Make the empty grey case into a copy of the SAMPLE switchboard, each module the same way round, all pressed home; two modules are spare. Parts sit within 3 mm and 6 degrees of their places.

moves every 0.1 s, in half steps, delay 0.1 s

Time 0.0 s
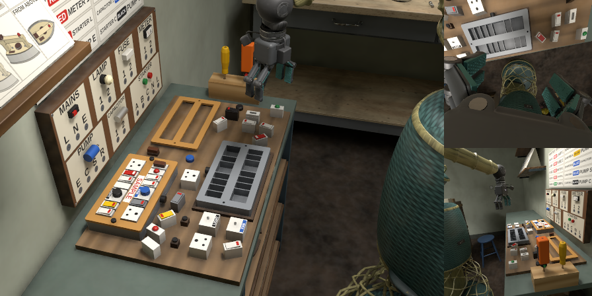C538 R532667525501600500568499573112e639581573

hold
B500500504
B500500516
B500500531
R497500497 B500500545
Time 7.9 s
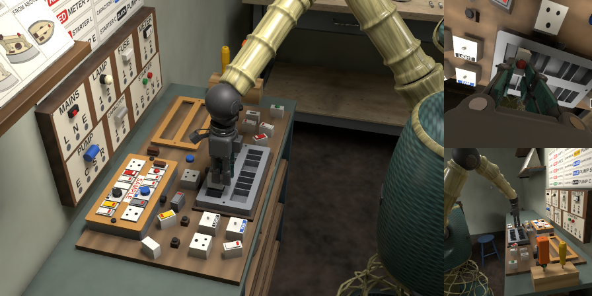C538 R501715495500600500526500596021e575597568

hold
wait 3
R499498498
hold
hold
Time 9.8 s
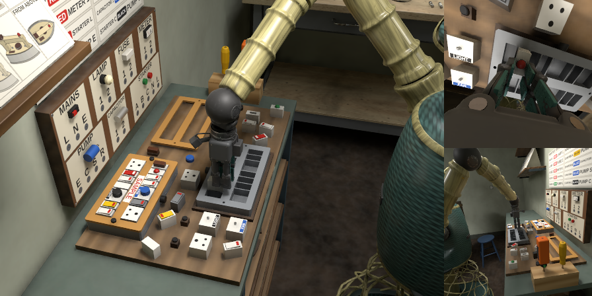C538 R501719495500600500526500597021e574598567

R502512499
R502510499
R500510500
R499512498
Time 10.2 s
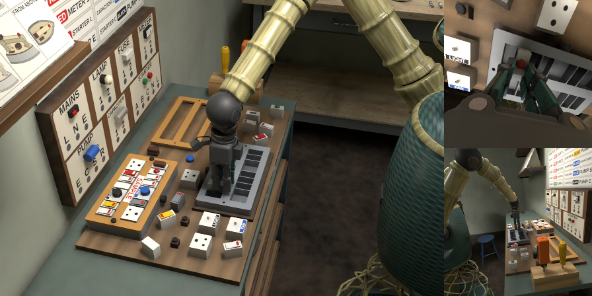C538 R501721495500600500526500597021e573598567

R499512498
R500510500
hold
hold
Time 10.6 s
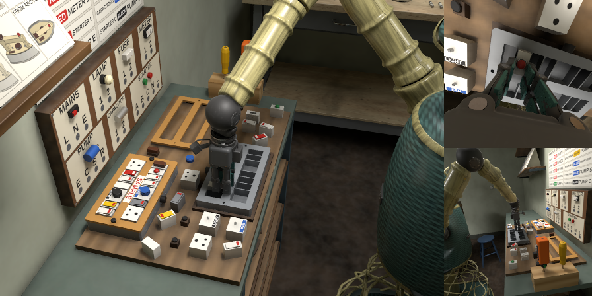C538 R501723495500600500526500597021e572599566

R501502497500500500510
R501500497500500500509
hold
hold
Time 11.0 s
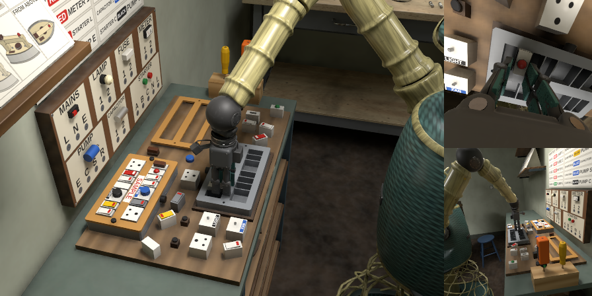C538 R501723495500600500526500597030e572599566

hold
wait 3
R500490500e503502507
R500480500
R498470501
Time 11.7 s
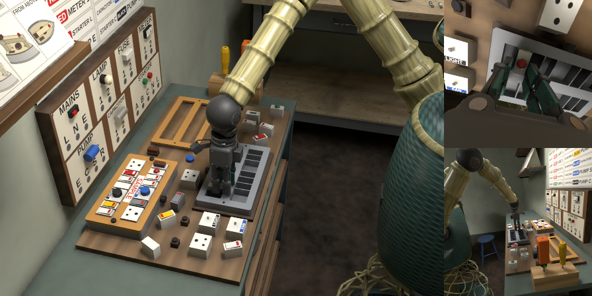C538 R501723495500600500526500597030e572599567

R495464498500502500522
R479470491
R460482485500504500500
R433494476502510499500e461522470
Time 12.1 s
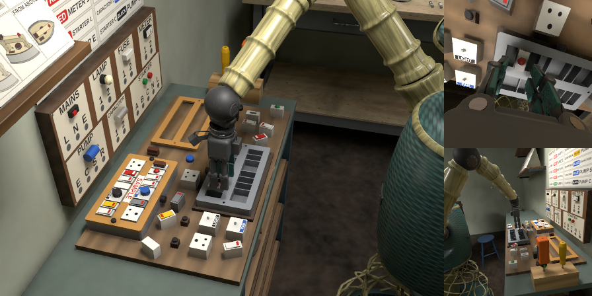C538 R499716494499600500527500596053e574597567

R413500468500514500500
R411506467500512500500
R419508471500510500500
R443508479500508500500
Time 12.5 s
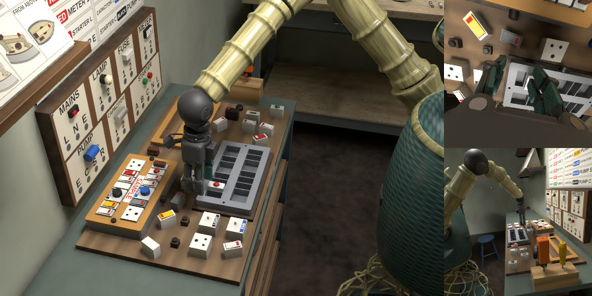C538 R483715488500600500534500594052e564603558

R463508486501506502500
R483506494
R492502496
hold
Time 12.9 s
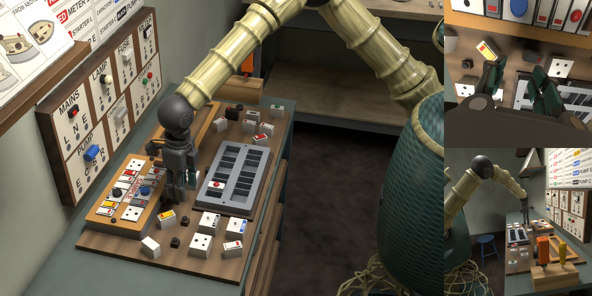C538 R474717485501600500539499592052e558607552

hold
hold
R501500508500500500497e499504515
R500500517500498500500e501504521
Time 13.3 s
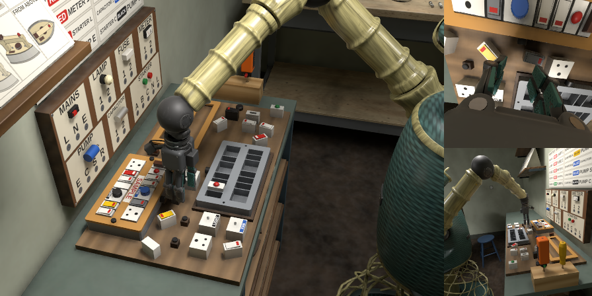C538 R473717485500600500539500592052e558607552

R500500528500496500500
R501500532500494500500
R501500525
R499500515
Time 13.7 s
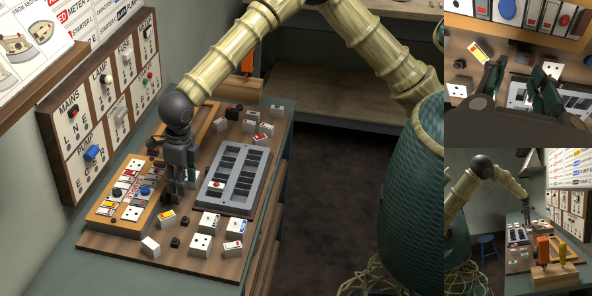C538 R473717491500600500536500593049e559608557

R498498507
R501498502
hold
hold
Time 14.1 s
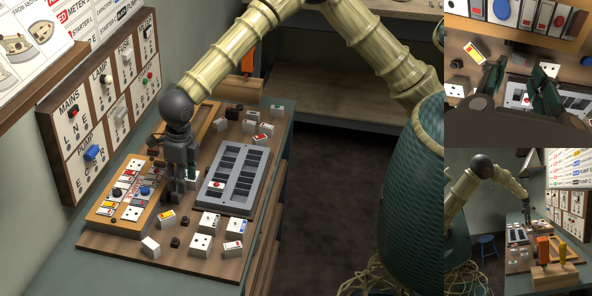C538 R473717492500600500536500593049e559608558

hold
hold
R500500500
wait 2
R500512500500498500500
R503522501
R503530501
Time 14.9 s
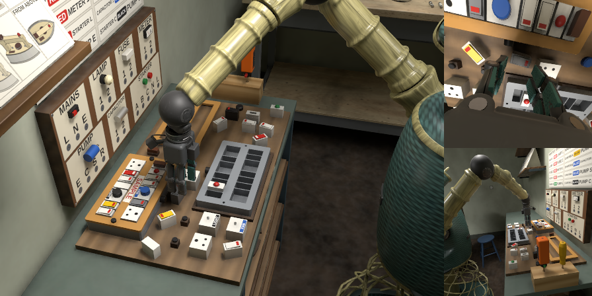C538 R473719492500600500535500594049e559608558

R503530501e489514504
R502526499
R502518499
R500508500
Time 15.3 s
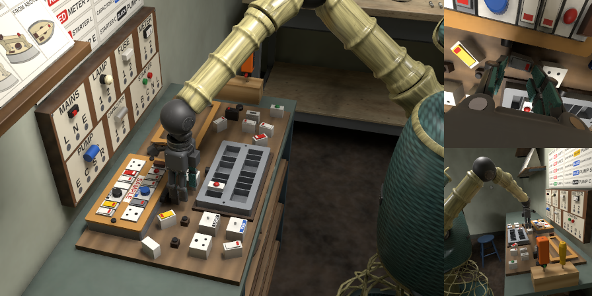C538 R474725492500600500535500594049e557611558

R500502500
R500502500
R500500500500500500481
hold
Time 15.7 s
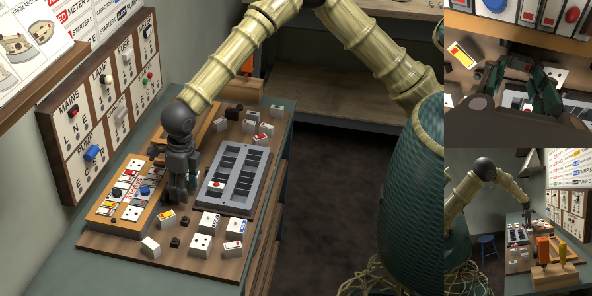C538 R474726493500600500535500594049e557611558

hold
hold
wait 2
R501490497
R502480499
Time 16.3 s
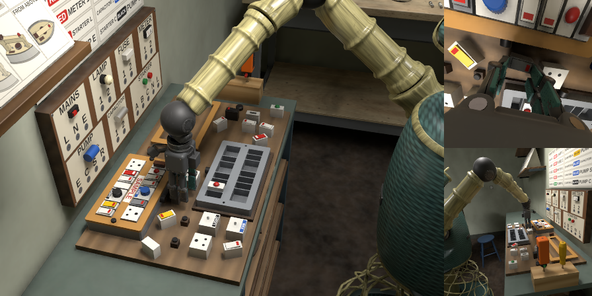C538 R474725493500600500535500594043e557611558

R500460500500498500500
R501446504500496500500
R509448512500488500500e522486524
R518456519500476500500
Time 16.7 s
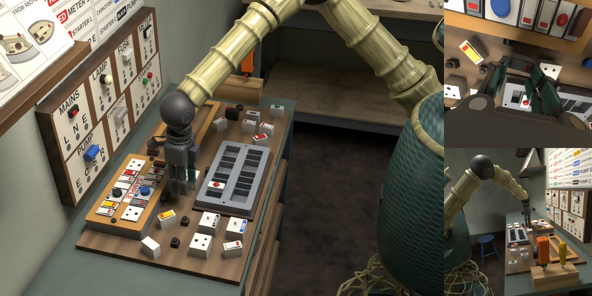C538 R474718493500600500533500594043e560608559

R527472533500460500500
R536486544500446500500
R543496552500438500500e525516585
R547500557499432498500e527524590
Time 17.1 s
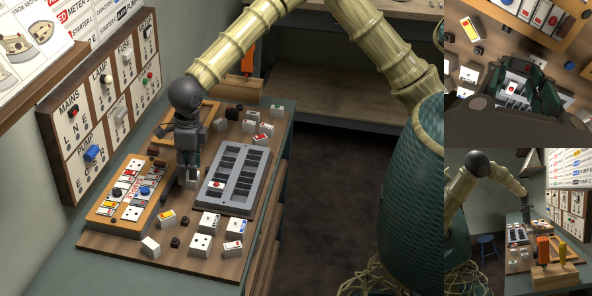C538 R479711499499600500506500600043e565607570

R548500559501430497500e531526589
R550498558502428499500e534526585
R549498556500428500500e538526584
R548502559500430500500e539530582
